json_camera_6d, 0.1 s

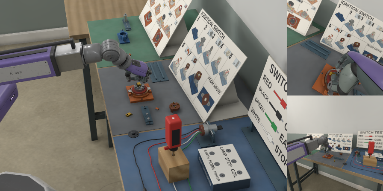R -21 -61 1964, -2 67 75, 98 -13 14, 6, tips 17 30 104, 18 66 105, 6 36 87, -9 31 79, -18 32 70. Base. Camera 1153, -3 -81 -58
{"arm": {"position": [-0.021, -0.061, 1.964], "rotation": [-0.192, -0.734, 0.652, 0.981, -0.132, 0.140], "gripper": 0.006, "thumb": [0.017, 0.030, 0.104], "index": [0.018, 0.066, 0.105], "middle": [0.006, 0.036, 0.087], "ring": [-0.009, 0.031, 0.079], "little": [-0.018, 0.032, 0.070]}, "base": [0.000, 0.000, 0.000]}

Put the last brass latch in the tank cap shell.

{"arm": {"position": [-0.022, -0.084, 1.947], "rotation": [-0.192, -0.734, 0.652, 0.981, -0.133, 0.140], "gripper": 0.006, "thumb": [0.017, 0.030, 0.104], "index": [0.018, 0.066, 0.105], "middle": [0.006, 0.037, 0.087], "ring": [-0.009, 0.031, 0.077], "little": [-0.018, 0.032, 0.070]}, "base": [0.000, 0.000, 0.000]}
